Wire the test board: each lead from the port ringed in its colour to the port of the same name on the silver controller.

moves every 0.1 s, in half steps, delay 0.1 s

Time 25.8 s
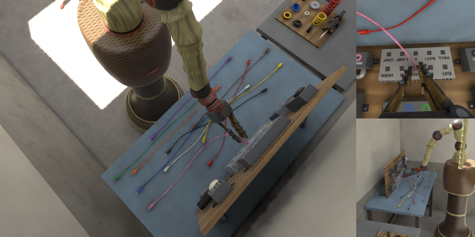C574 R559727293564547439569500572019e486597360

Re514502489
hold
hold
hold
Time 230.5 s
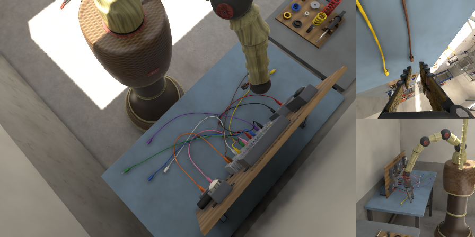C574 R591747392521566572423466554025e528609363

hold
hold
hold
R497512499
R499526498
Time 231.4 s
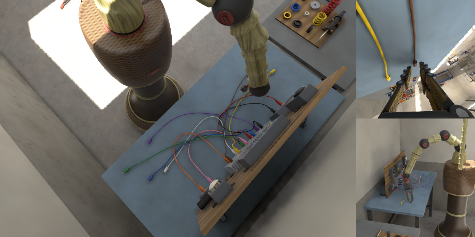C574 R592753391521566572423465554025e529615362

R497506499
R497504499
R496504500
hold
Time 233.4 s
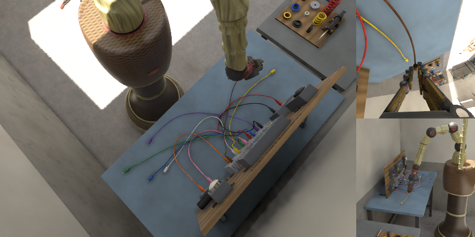C574 R589728378560568541465477591012e508582369

R496448463493540500500
R497448464493540500500
R499448463492540498500
R501446462490540499500
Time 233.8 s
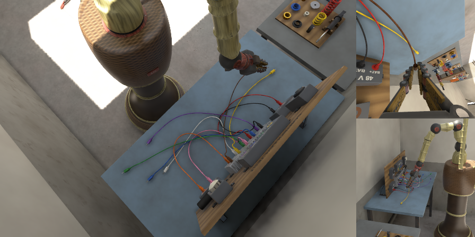C574 R589719372569569522488481597012e501575374

R499448463491538501500
R501446462491540501500
R501448460491540501500
R503450458492540502500
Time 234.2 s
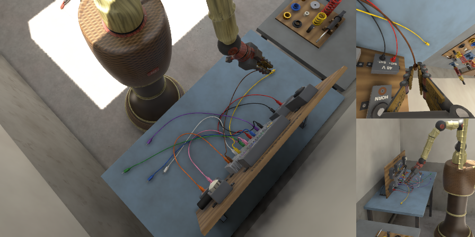C574 R589708363572570496518487598012e490567384

R506454459492538502500
R508458463492536502500
R512462458492536502500
R515468451493538504500
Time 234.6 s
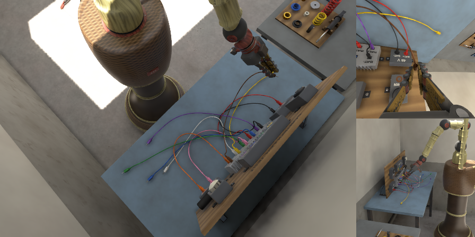C574 R591700355567570474543492590012e487564389

R520482444493540504500
R525496445491540505500
R526512447493532504500
R527518448495520503500
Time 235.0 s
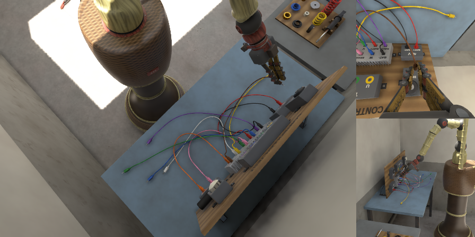C574 R595697345555571455565497576012e502561388

R518514461
R507502481
hold
hold
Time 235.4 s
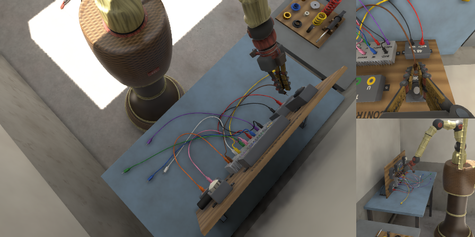C574 R599701338552571451569499572012e506564386

hold
hold
R508498490502502499500
R514496485
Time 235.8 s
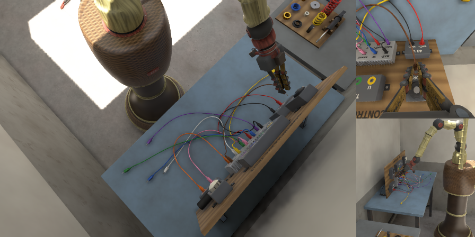C574 R599701339552570451569499572012e506564386

R517494482
R513494487499500498500
R510494489
R508492490
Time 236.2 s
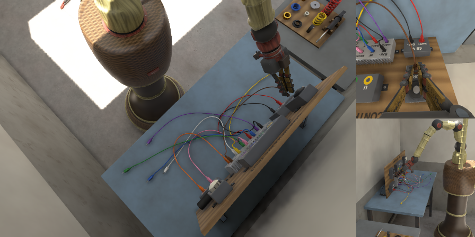C574 R603701335552570451570498572012e508565384

R505492492
hold
hold
R501494495487502487500e510520505
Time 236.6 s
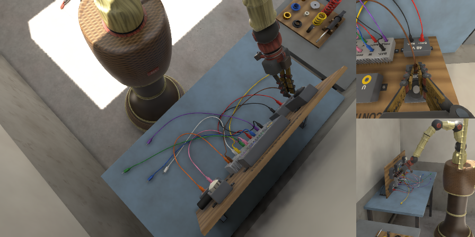C574 R603700335552571452570498572012e508565384

R501494495476502475500
R501496497471502468500
R502492496475502471500
R508484490484500482500
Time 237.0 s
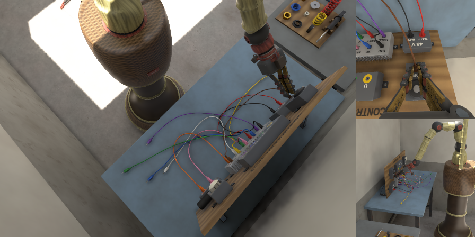C574 R603701335561554442570497571012e509574386

R515482486492500491500
R517482482
R520488483
R520490483
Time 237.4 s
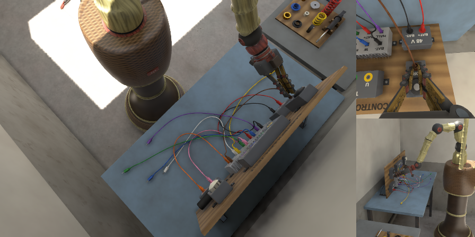C574 R603701334563550441570497572012e509575386

R518494484
R515494486
R509496492
R503496498
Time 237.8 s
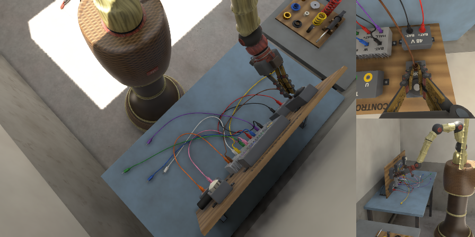C574 R604701334563549440570497571012e510575386

R498496501
R497496502
hold
hold
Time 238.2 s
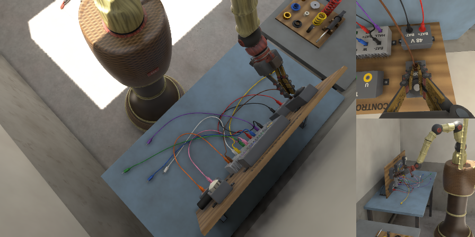C574 R604701334564548439570497571012e509576387

R500498500500500500510
R500500500500500500507
R500502500498498501500
R499504503498498504500
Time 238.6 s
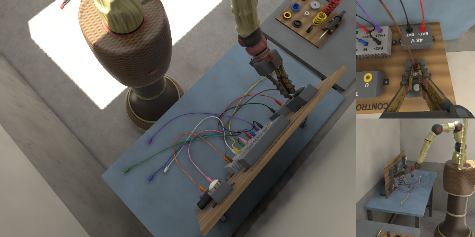C574 R604701334564547439570497571012e510576387

R498504504498496504500
hold
R494498501
R494494501500500500500
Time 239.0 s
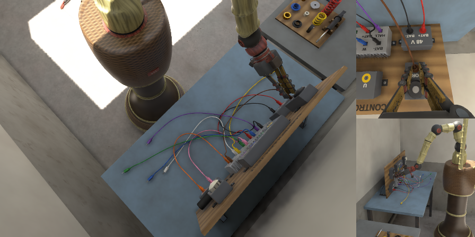C574 R604703335564548439569500572019e510577387

hold
R496496500500500500481
hold
hold
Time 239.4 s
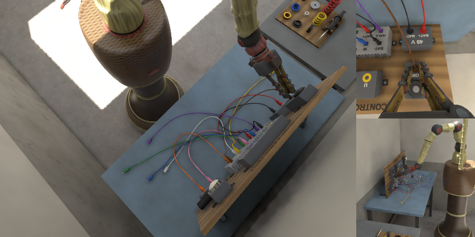C574 R604702335564548440569500572019e510576387

hold
hold
hold
hold
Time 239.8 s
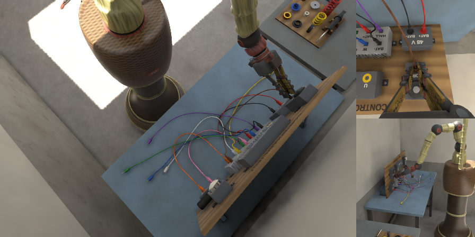C574 R604703334564548440569500572013e510576387

hold
R498494501
R502490496
R508484493
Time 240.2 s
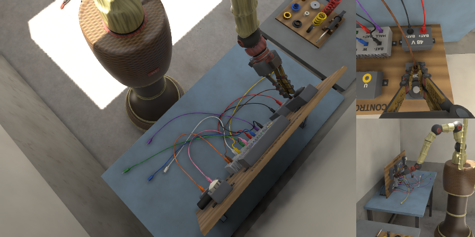C574 R604703334564548440569500572012e510576387

R513480487
R519476481
R521480480
R523482479
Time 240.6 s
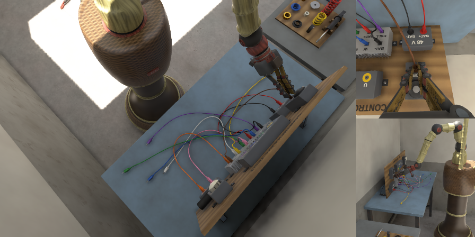C574 R604702334562551441569500573012e510575386

R523486479
R521488480
R515490486
R509492492
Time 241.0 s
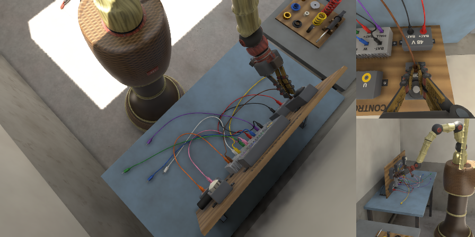C574 R604702334563550440569500573012e510576386

R503494498
R498496501
R497496502
hold
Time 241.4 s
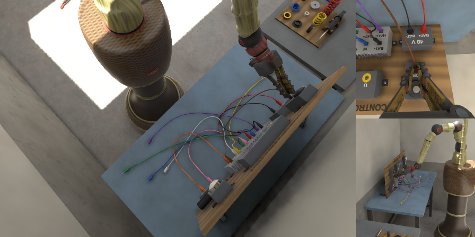C574 R604702334564548440569500572012e510576387

hold
R497496502500500500512
hold
hold
hold
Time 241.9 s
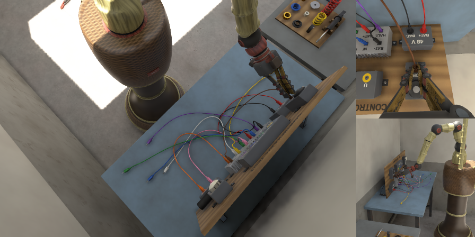C574 R604702334563548439569500572012e510576387

R497496502
hold
hold
hold
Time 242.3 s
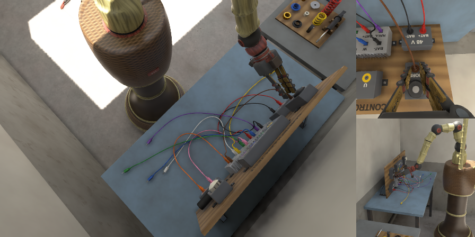C574 R604702335564548440569500572024e510576387

R486490508
R468482529
R450470549500496500500
R441464564501490497500
R445458568504480495500e443460518
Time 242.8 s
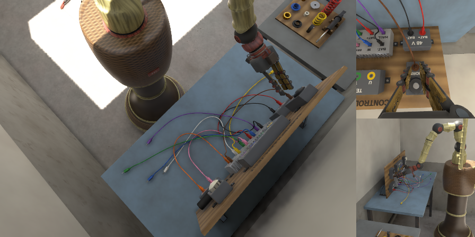C574 R598699341565548441568500574024e504570391

R459460567507468496500e436460506
R478466565510462497500e441468496
R494480564511460498500e460480492
R509500565511460498500
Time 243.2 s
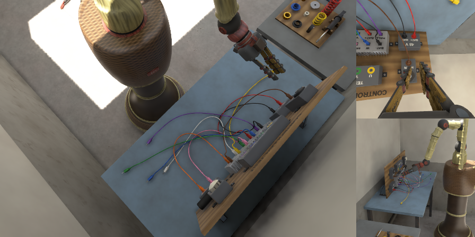C574 R591692354577548458551494586024e492563392

R521522562510458501500
R529538555510458501500
R531548547511458503500
R529554541512458504500
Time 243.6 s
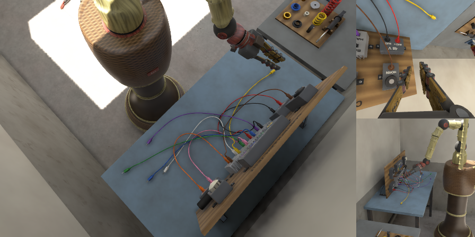C574 R595697366585551484526488596024e494567387

R532554537512458504500
R531554535510458505500
R530556533511458507500
R529558532510460508500
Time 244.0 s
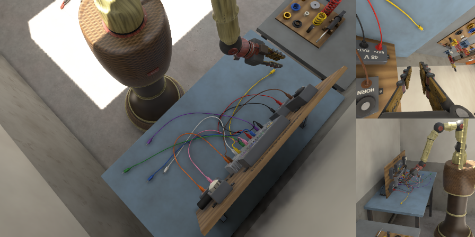C574 R602709373583554511499482598024e504576379

R528560527509460511500
R527560526507460512500
R525560522507460512500
R521564520506460510500
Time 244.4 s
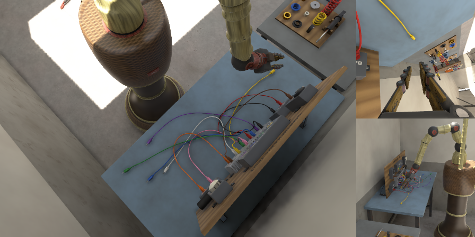C574 R608721379572559536474475593024e515587370

R519564516505460511500
R517564513503460512500
R518564510501462513500
R512564509501466513500
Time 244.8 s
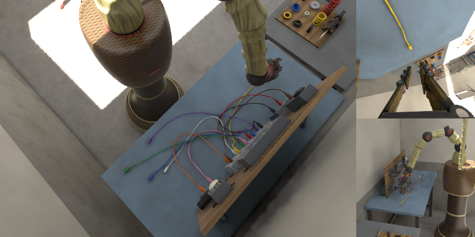C574 R613735382554563555452469582024e526602364

R510562508499472510500
R504546507499482505500
R500520504
R498500501
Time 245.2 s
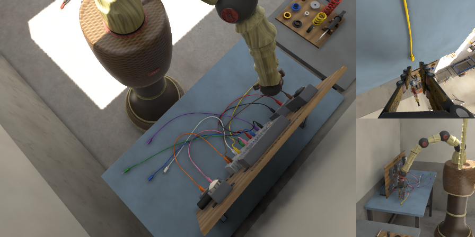C574 R615747383539566564441466573024e531613362

hold
hold
hold
hold
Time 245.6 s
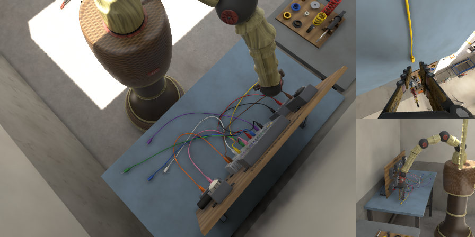C574 R615747383540566563441466573024e531613362

hold
hold
R497510502
R498524504500498500500
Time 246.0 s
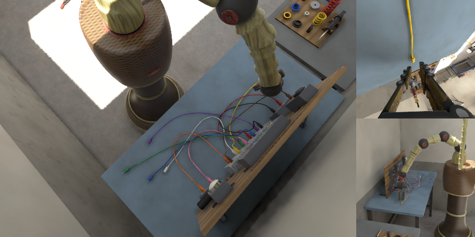C574 R615747383540566563441466573024e532614362

R496532505
R498526501
R497518499
R497510499500502500476
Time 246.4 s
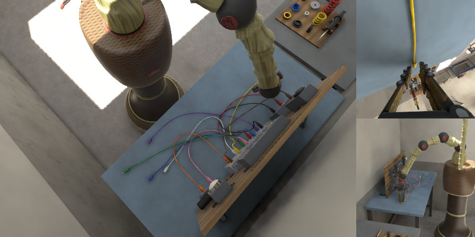C574 R615753384539566564440466572024e532619362

R498504501
R497504502
R497504502
hold
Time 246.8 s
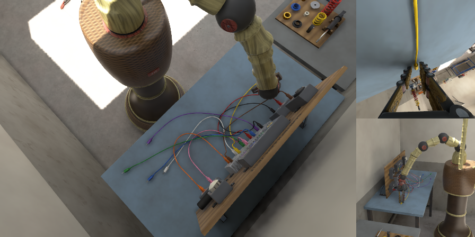C574 R615755383540566563441466573022e533621362

hold
hold
hold
R494494501
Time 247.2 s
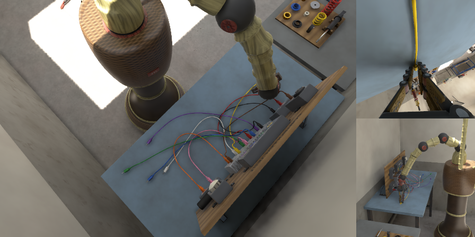C574 R615755383539566564441465573013e533622362

R493474500499504498500
R490446499498508497500
R489412497495520496500
R484394496493528497500
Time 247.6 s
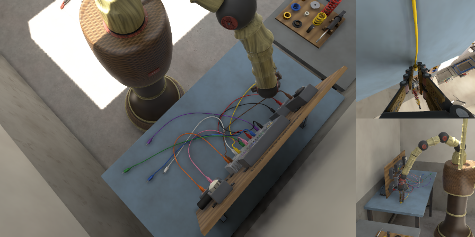C574 R615749383543566561444467576012e530611363

R479384492493534497500
R475386485493536497500
R469388476493538497500
R464392468492538498500
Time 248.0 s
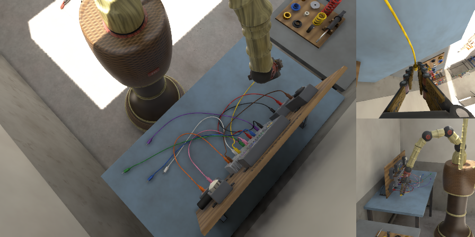C574 R611730381556568547460472587012e523591368

R458394458492538498500
R451400450492538498500
R446406442492540498500
R442412435491540501500
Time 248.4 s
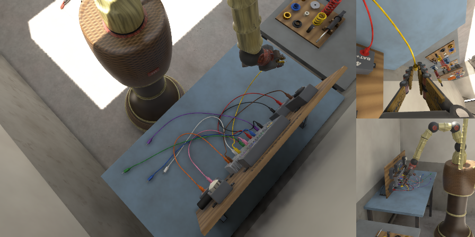C574 R602707371569568524488478597012e503565375

R438422428489540502500
R434434423489540502500
R430450416489540502500
R427462411489542502500
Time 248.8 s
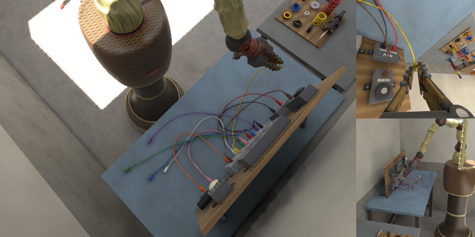C574 R590692357572569500515485598012e486554380

R425476407490542503500
R426484405490542503500
R430490400490542503500
R437494396490542506500
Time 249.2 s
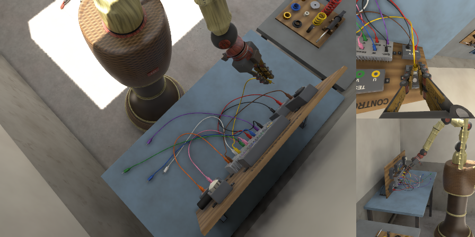C574 R575688338567570476542491590012e474554383

R459504394490542506500
R481514392491540505500
R503526400493532504500
R517528417495520503500
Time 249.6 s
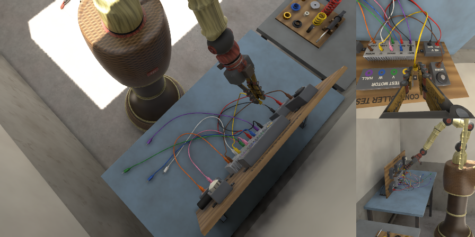C574 R568690318555571456565497576012e478557379

R517518447
R507504477
hold
hold
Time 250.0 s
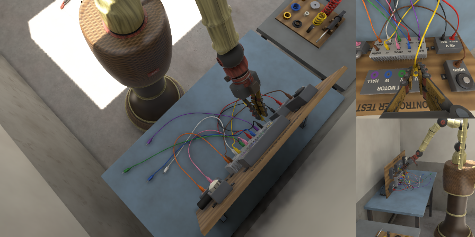C574 R571695309552571452569499572012e482560375

hold
hold
hold
R501496497
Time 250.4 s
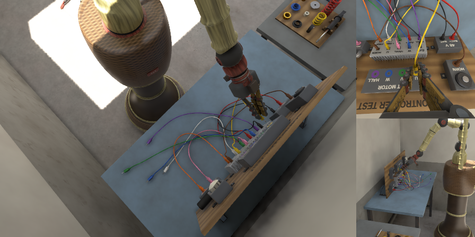C574 R571694309552570451569499572012e483560375

R499496498
hold
hold
R503496493500502500500
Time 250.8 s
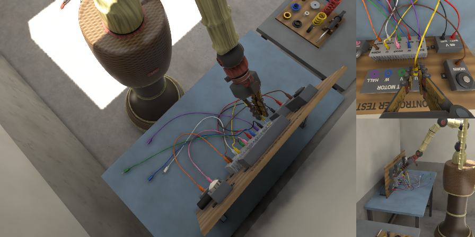C574 R572695309552570451569499572012e483560375

R511496487502504499500
R514496485
R511496487
R509494488
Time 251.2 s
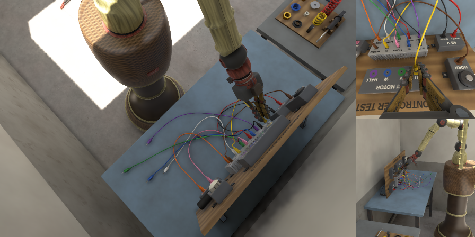C574 R574695306551571451570498571012e485561373

R509492488
R507492489
hold
hold
